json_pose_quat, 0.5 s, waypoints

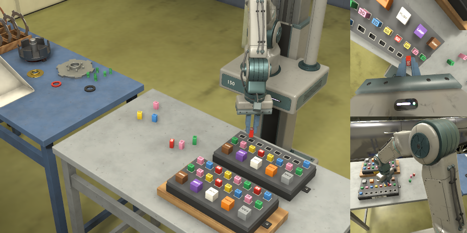R 498 223 109, 0 0 -100, 65 -76 0, 12. Camera 1736 888 1107, -64 -51 -57, -62 78 0
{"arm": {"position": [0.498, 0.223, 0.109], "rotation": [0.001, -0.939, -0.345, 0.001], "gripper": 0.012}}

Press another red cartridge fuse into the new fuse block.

{"arm": {"position": [0.484, 0.355, 0.113], "rotation": [0.003, -0.777, -0.630, 0.000], "gripper": 0.000}}
